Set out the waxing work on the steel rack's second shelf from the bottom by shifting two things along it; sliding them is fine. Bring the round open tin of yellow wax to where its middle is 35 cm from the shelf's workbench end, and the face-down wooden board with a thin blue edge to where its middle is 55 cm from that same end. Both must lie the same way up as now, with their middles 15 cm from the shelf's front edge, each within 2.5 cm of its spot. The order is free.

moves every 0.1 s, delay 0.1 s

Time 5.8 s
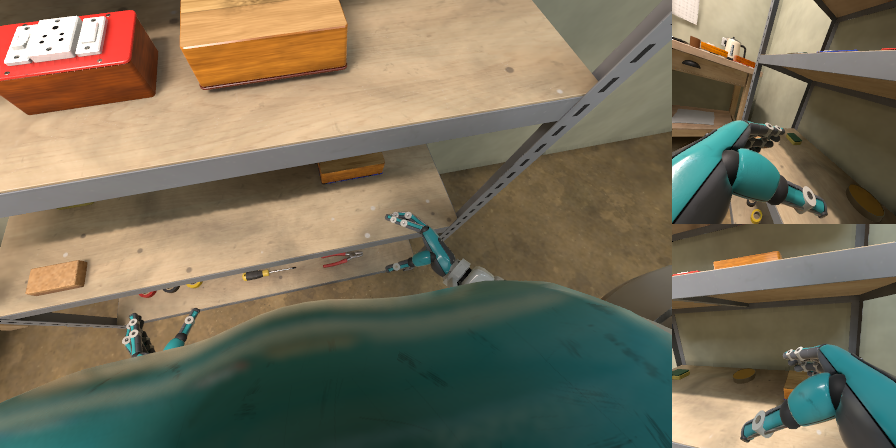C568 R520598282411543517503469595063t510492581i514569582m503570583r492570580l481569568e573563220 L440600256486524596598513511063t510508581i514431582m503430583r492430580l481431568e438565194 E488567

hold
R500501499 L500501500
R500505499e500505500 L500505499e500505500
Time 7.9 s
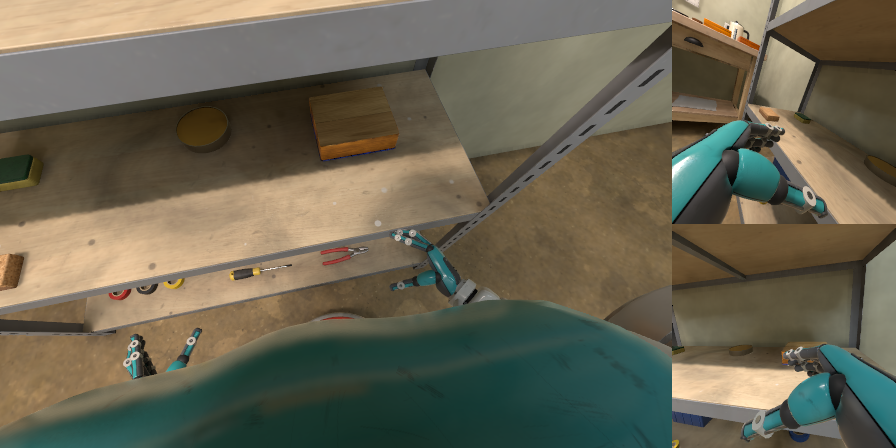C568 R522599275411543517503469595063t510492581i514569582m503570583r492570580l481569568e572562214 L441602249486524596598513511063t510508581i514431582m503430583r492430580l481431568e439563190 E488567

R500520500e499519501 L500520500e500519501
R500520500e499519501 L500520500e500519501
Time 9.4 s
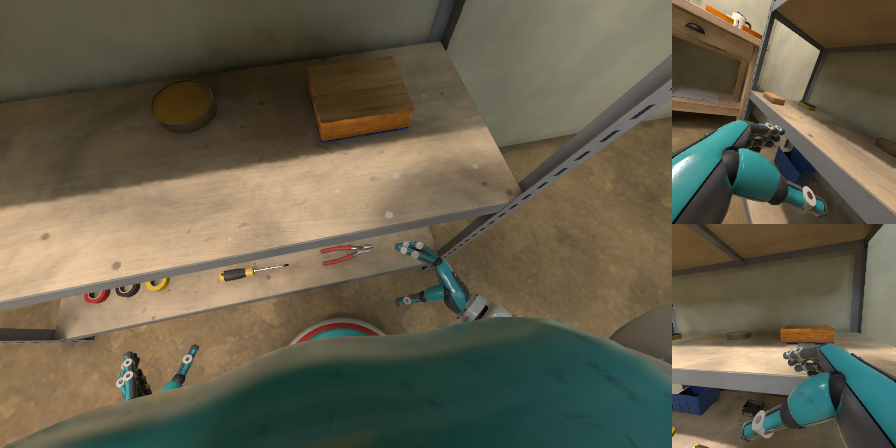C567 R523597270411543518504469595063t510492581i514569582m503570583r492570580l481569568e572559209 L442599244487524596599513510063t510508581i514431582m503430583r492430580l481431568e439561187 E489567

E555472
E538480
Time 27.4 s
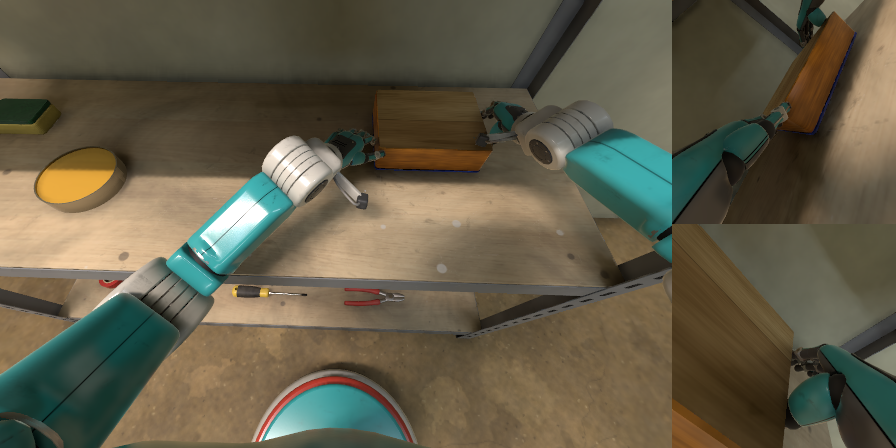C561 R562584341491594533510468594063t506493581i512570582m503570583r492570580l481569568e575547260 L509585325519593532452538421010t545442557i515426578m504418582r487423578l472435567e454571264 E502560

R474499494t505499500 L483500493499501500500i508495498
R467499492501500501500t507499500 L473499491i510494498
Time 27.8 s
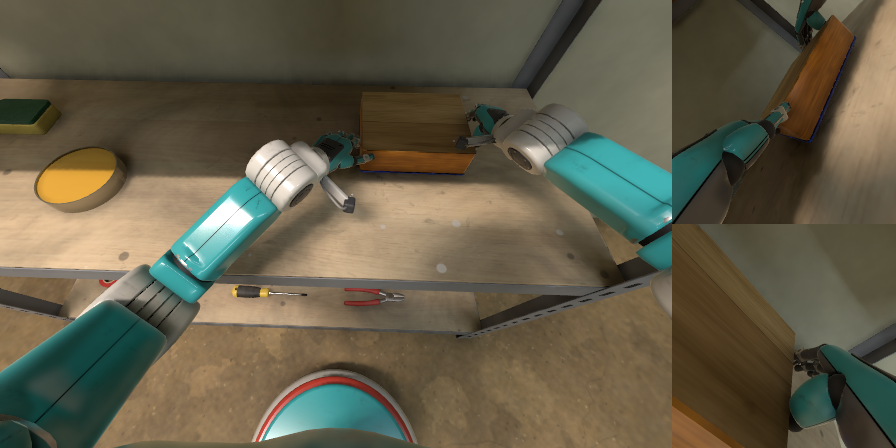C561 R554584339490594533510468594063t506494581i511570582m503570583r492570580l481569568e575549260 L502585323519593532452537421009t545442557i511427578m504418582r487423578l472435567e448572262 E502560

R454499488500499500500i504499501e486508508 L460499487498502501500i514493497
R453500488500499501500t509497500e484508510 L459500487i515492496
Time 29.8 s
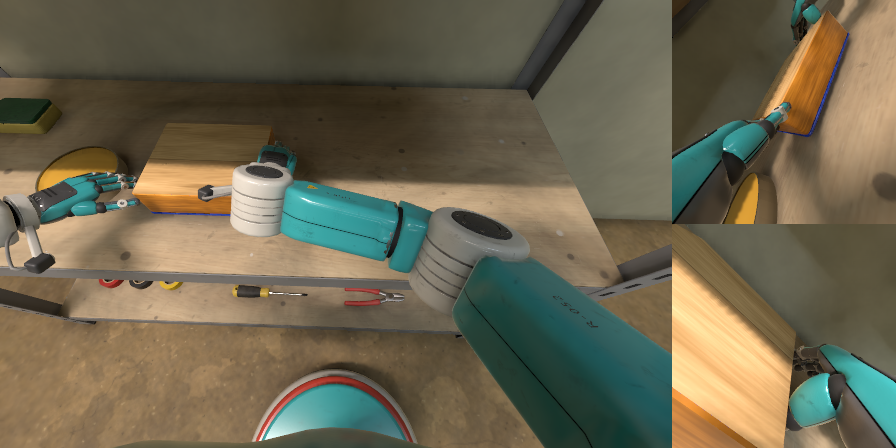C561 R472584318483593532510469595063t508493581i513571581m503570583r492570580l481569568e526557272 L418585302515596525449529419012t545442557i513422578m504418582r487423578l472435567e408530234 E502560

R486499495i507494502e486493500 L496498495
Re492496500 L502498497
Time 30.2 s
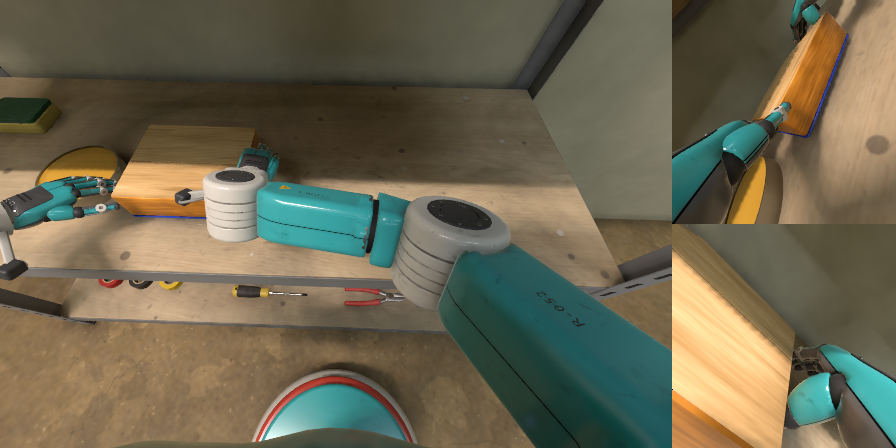C561 R468584318482593532510469595063t509492581i514571582m503570583r492570580l481569568e524555273 L415585301515596525450529418012t545442557i511422578m503418582r487423578l472435567e407530233 E502560

Rt516498499
Li526492490
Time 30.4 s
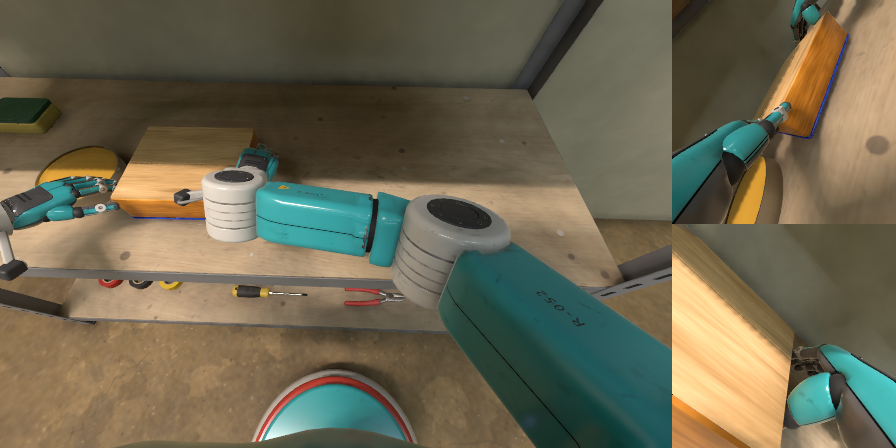C561 R468584317482593532510469595063t508492581i515570582m503570583r492570580l481569568e524555272 L415585301515596525450529419011t545442557i512424576m503418582r487423578l472435567e407530233 E502560

Ri505494502
Li526493492
R499499497 L508498498
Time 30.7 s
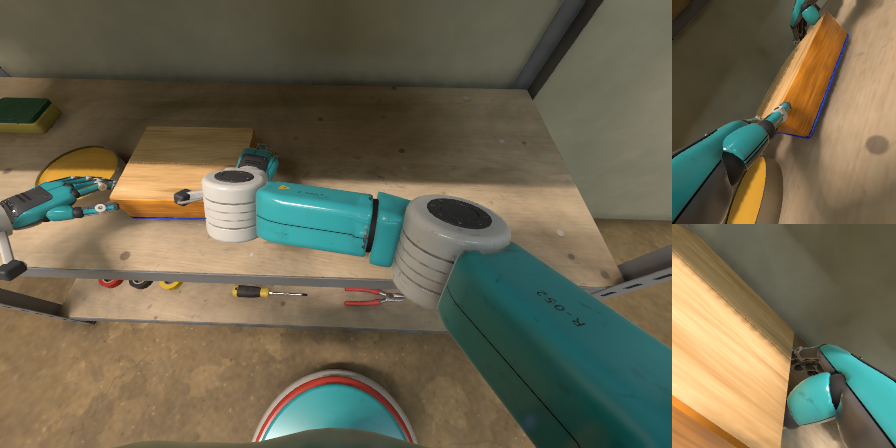C561 R468584317482593532510469595063t509492581i515570582m503570583r492570580l481569568e524555273 L415585301515596525450529419011t545442557i512424575m503418582r487423578l472435567e407530233 E502560

R503499496t517499498 L509498498i526493493
R510498496 L502497498i527492492
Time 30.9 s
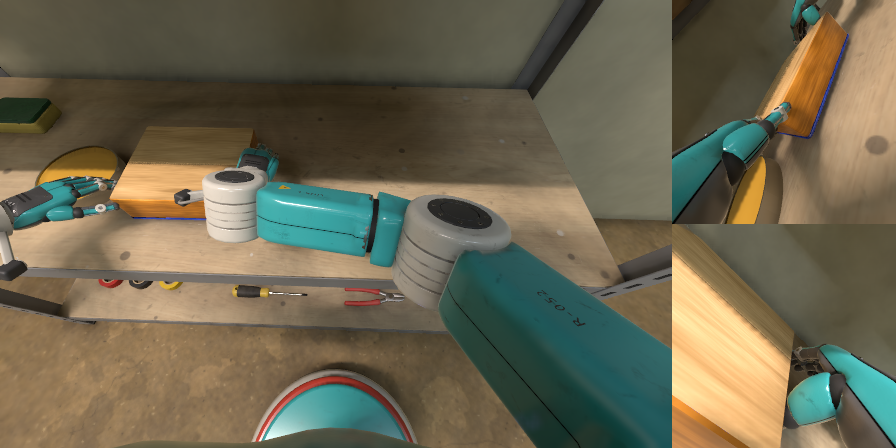C561 R469584317482593532509469595063t509492581i515569582m503570583r492570580l481569568e525555273 L415585301515596525450529419011t545442557i512424575m503418582r487423578l472435567e408530233 E502560

R516495497500500501500i504496501e515497505 L491495499i526493493
R516482498t515499498e516488509 L487482499i521494493
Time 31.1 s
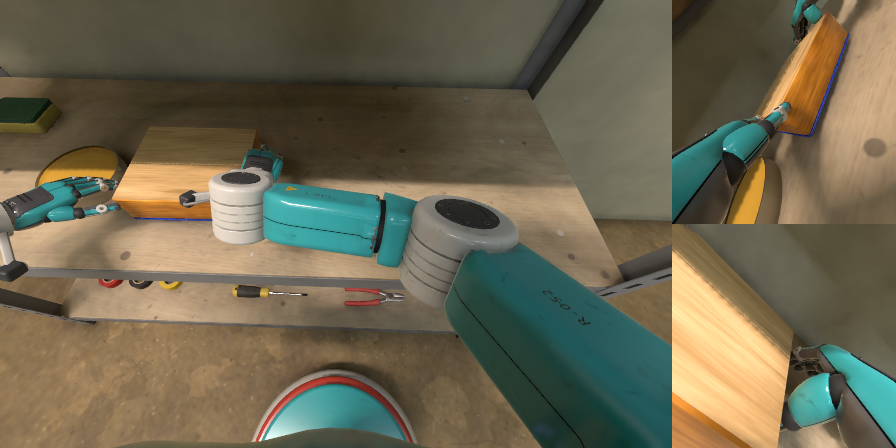C561 R471584317482593532509469595063t513492581i518566583m503570583r492570580l481569568e529555274 L414584301516596525449529419013t546442557i523422575m504418582r487423578l472435567e408530233 E502560

R514468498t511499498i498503499e513482510 L489468499
R512465495t505500499i496506498 L490464496i499499501
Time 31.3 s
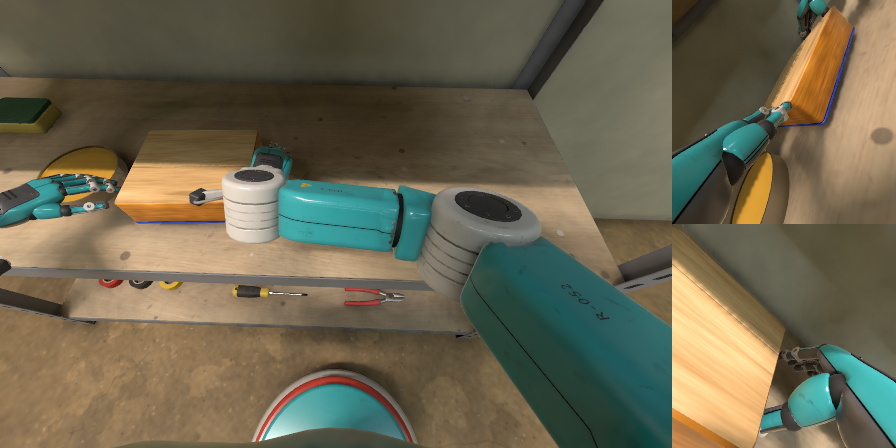C561 R474579317481593533509469595063t522491580i519563584m503570583r492570580l481569568e532552276 L411580301516596525449530419015t546442557i536417570m504418582r487423578l472435567e407528232 E502560

R513468491t494501501i496506498 L488468492i487505507e499495492
R518470485t487501502i497505498 L483470486i484506508
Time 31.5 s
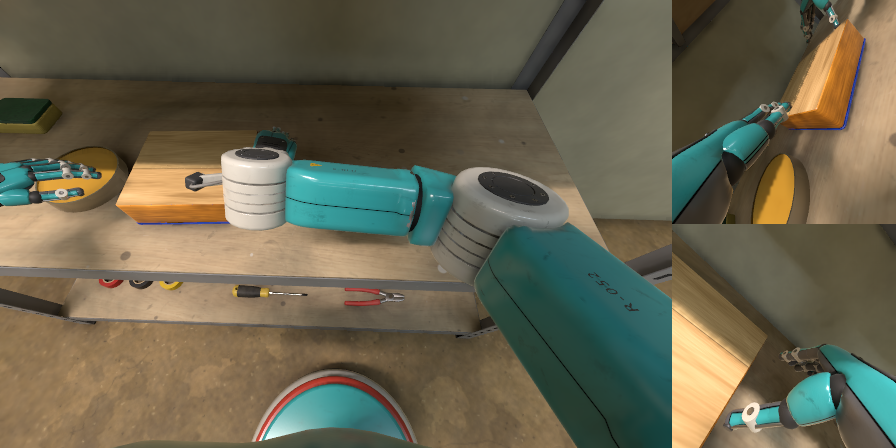C561 R476574316481593532509469595063t525491579i517565584m503570583r492570580l481569568e534550277 L409574300516596525448529420015t546442557i537416569m504418582r487423578l472435567e407527231 E502560

R523470480t487501502 L477469481i488506505
R524474479 L477473481i494503502
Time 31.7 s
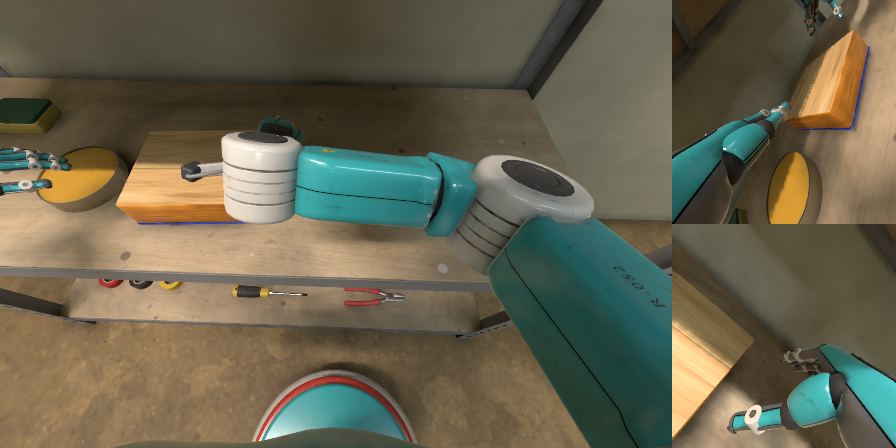C561 R481566312481593532510469595063t516491581i514566583m503570583r492570580l481569568e539547278 L404566297516596525448529420013t546442557i524421576m504418582r487423578l472435567e407525227 E502560

R521481482t496501500 L480481484
R513489489 L488489490
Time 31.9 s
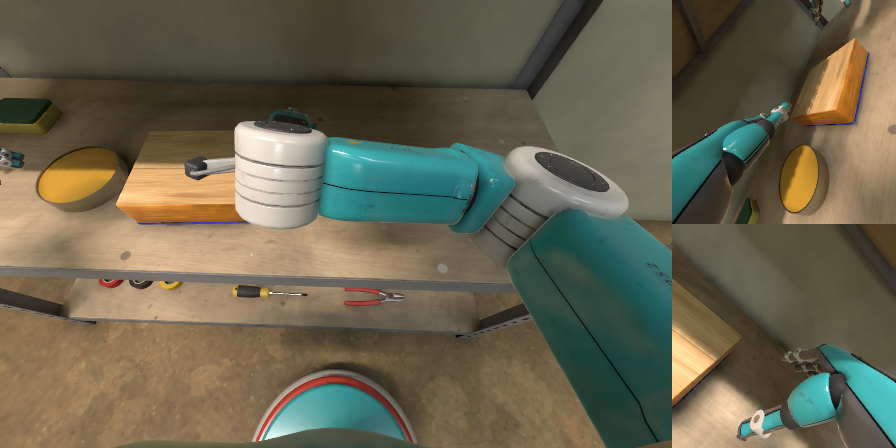C560 R484561309481593532510469595063t512492581i514567583m503570583r492570580l481569568e541547278 L400562294516596525448530420012t546442557i521423577m504418582r487423578l472435567e408524226 E502560

Rt499500500
L501499498
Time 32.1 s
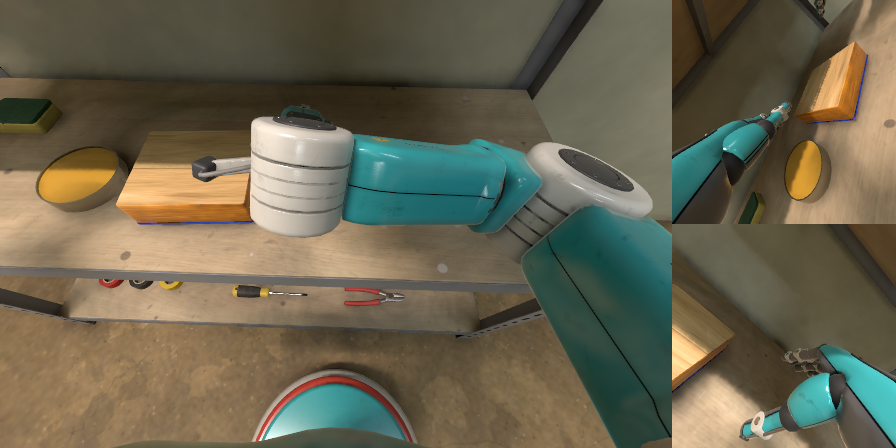C560 R487559306481593532510469595063t511493581i514567583m503570583r492570580l481569568e544546278 L397559292516596525448530420012t546442557i520423577m504418582r487423578l472435567e408524226 E502560

hold
hold
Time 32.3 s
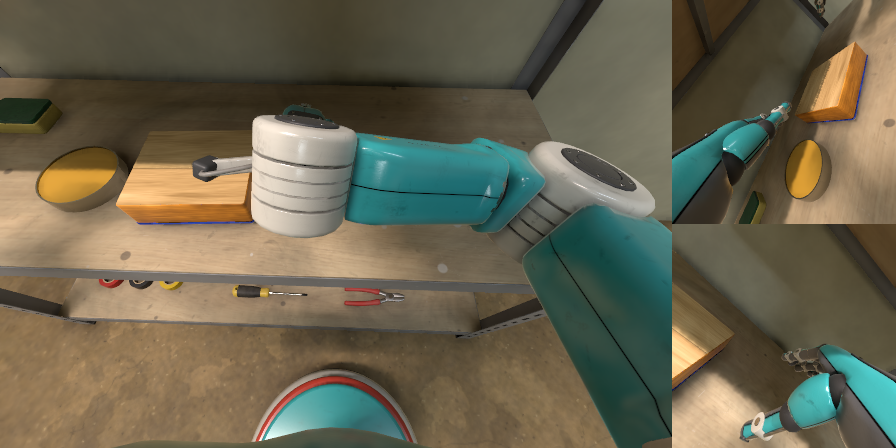C561 R488559306482593532510469595063t510492581i514567583m503570583r492570580l481569568e544546278 L397559291516596525448530420012t546442557i520423577m504418582r487423578l472435567e408524226 E502560

hold
R501499498
hold
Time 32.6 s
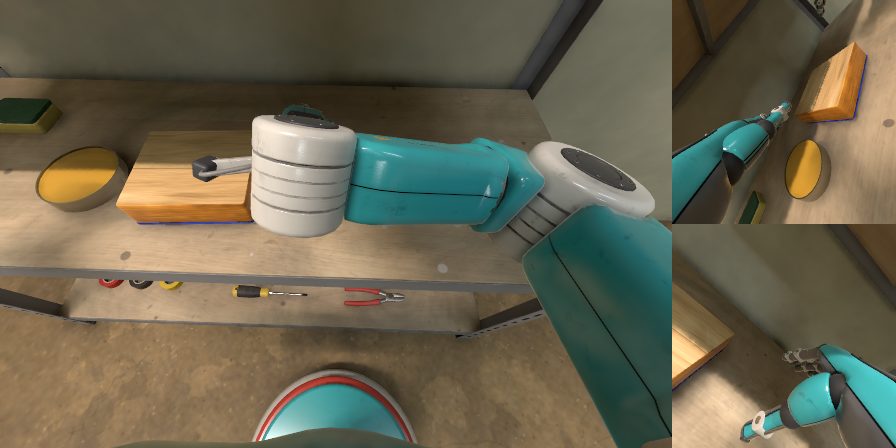C561 R488559306482593532510469595063t510492581i514567583m503570583r492570580l481569568e544546278 L397559291516596525448530420012t546442557i520423577m504418582r487423578l472435567e408524225 E502560

hold
hold
Li501489493m500488492r498488493l497490494
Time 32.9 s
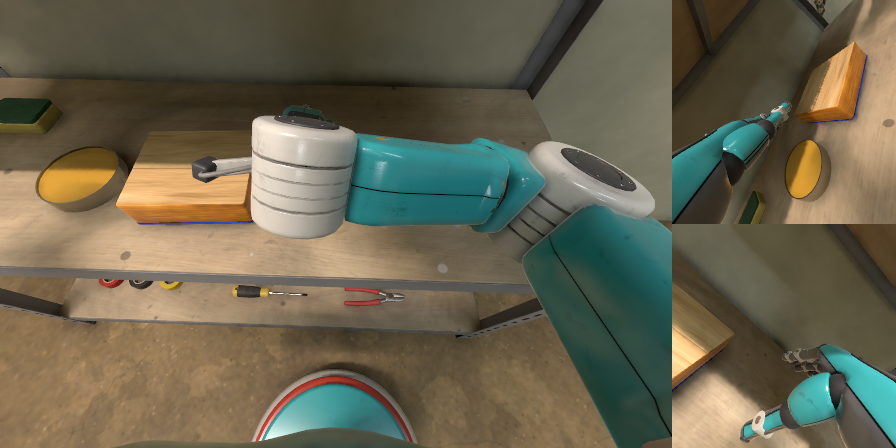C561 R488559306482593532510469595063t510492581i514567583m503570583r492570580l481569568e544546278 L397559291516596525448530420012t546442557i520423577m504418582r487423578l472435567e408524225 E502560

Li502483487m500479484r498481486l496484488
Li502483485m500481484r498482485l496486488
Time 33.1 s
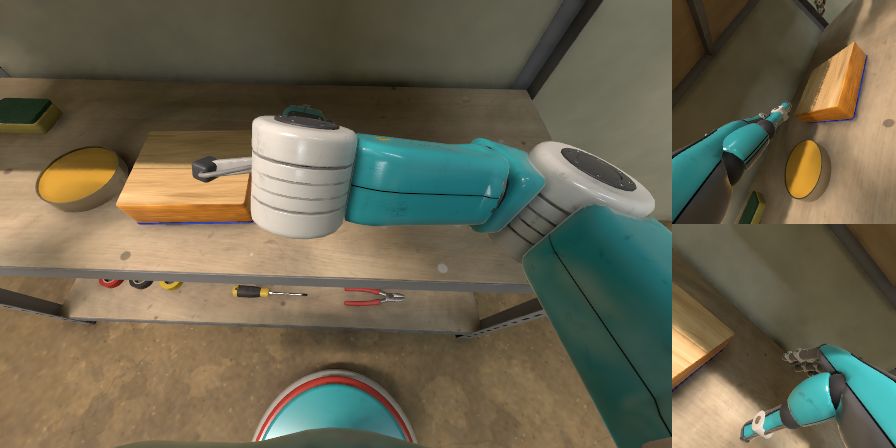C561 R488559306482593532510469595063t510492581i514567583m503570583r492570580l481569568e544546278 L397559291516596525448530420022t546442557i521414571m504407575r486413572l469426562e408524225 E502560

Lr499490489l498493492
hold
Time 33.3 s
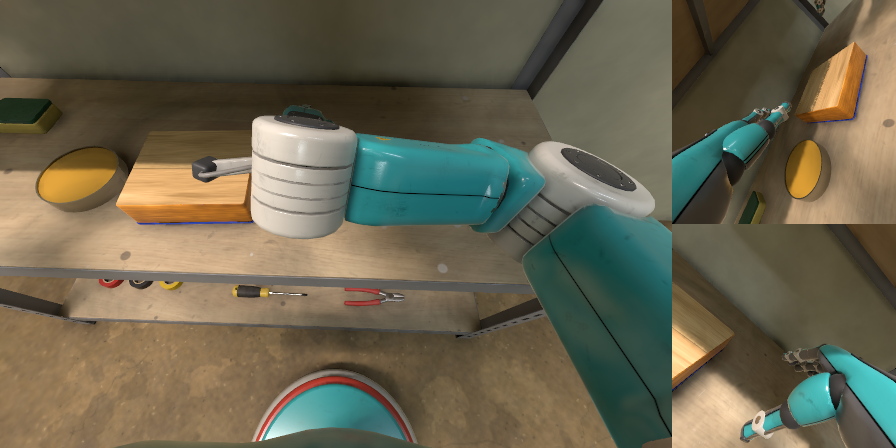C561 R488559306482593532510469595063t510492581i514567583m503570583r492570580l481569568e544546278 L397559291516596525448530420031t546442557i522405563m504398567r485404563l468419555e408524225 E502560

hold
Li500499500
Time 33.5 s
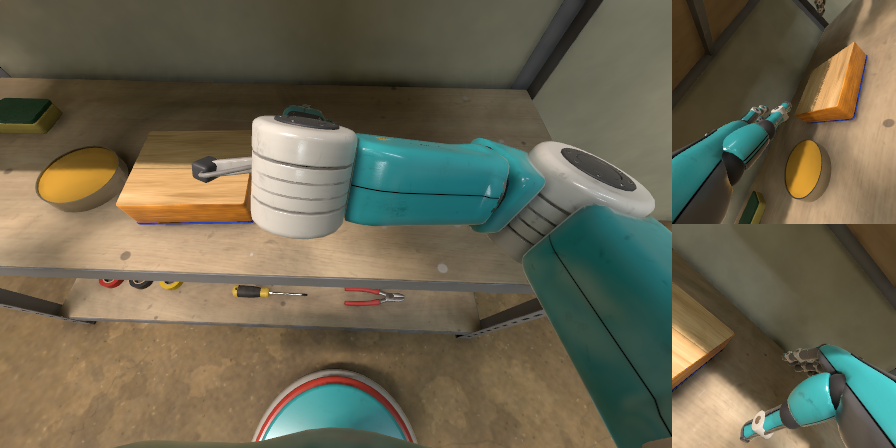C561 R488559306482593532510469595063t510492581i514567583m503570583r492570580l481569568e544546278 L397559291516596525448530420031t546442557i522404561m504398567r485403562l468420556e408524225 E502560

hold
hold
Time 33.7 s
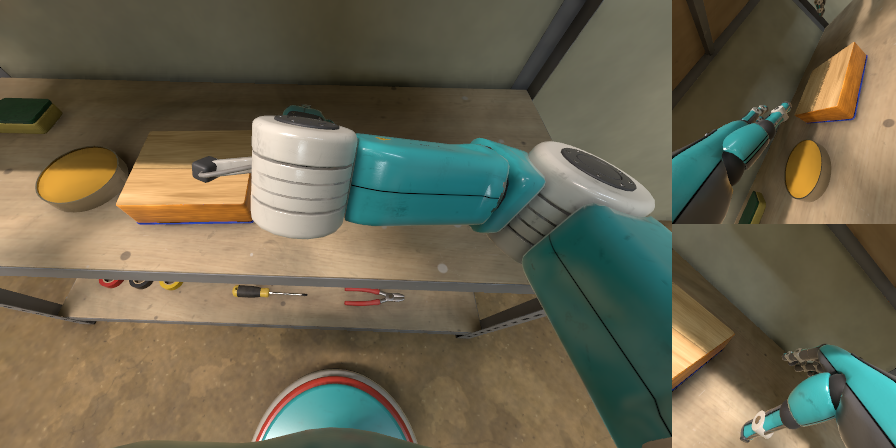C561 R488559306482593532510469595063t510492581i514567583m503570583r492570580l481569568e544546278 L397559291516596525448530420032t546442557i523403561m504398567r485403561l468420556e408524225 E502560

hold
hold
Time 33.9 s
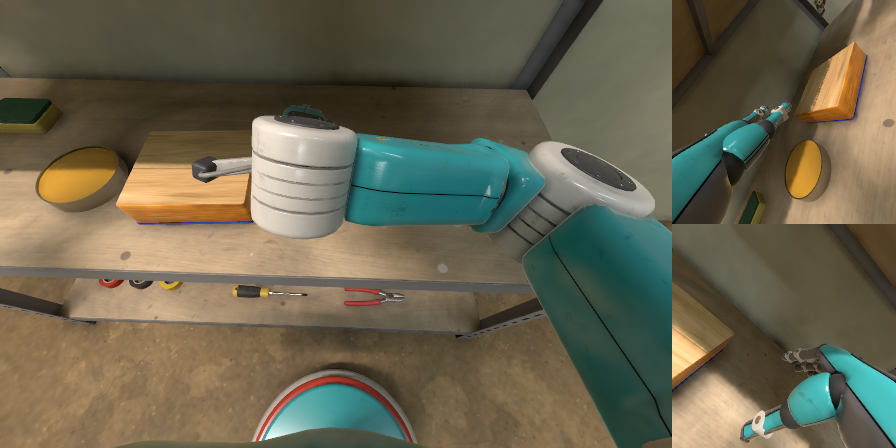C561 R488559306482593532510469595063t510492581i514567583m503570583r492570580l481569568e544546278 L397559291516596525448530420032t546442557i523403561m504398567r485403561l468420556e408524225 E502560

hold
hold
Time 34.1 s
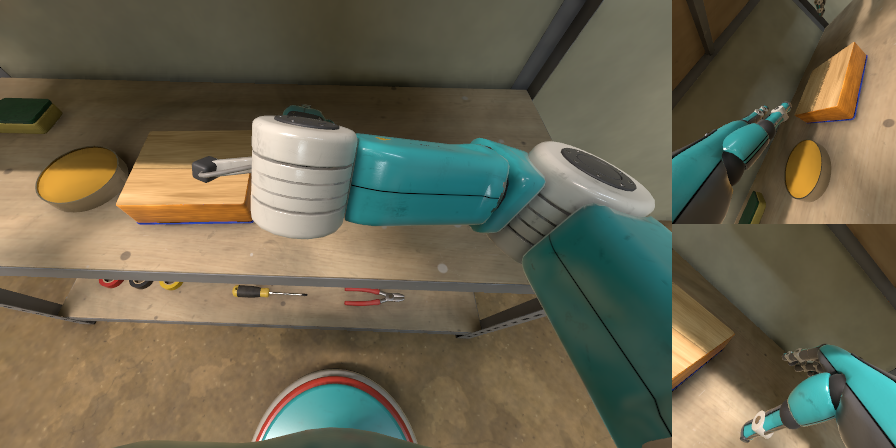C561 R488559306482593532510469595063t510492581i514567583m503570583r492570580l481569568e544546278 L397559291516596525448530420032t546442557i523404561m504398567r485403561l468420556e408524225 E502560

hold
hold
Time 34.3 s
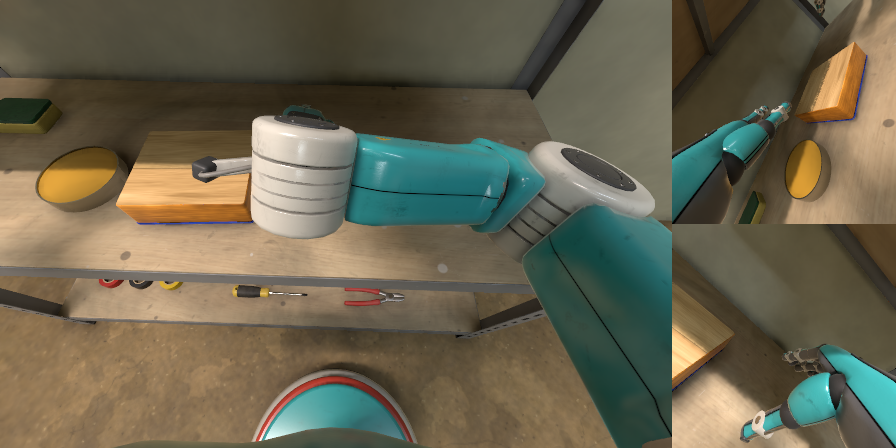C561 R488559306482593532510469595063t510492581i514567583m503570583r492570580l481569568e544546278 L397559291516596525448530420032t546442557i523404561m504398567r485403561l468420556e408524225 E502560

hold
hold
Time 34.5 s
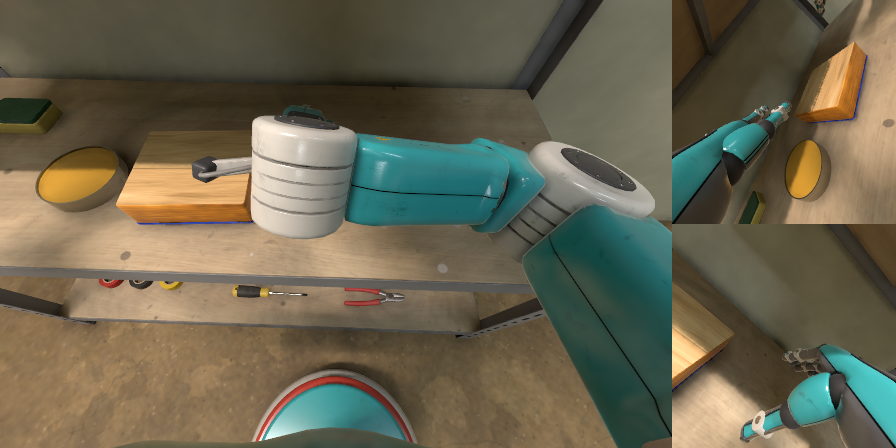C561 R488559306482593532510469595063t510492581i514567583m503570583r492570580l481569568e544546278 L397559291516596525448530420032t546442557i523404561m504398567r485403561l468420556e408524225 E502560

done
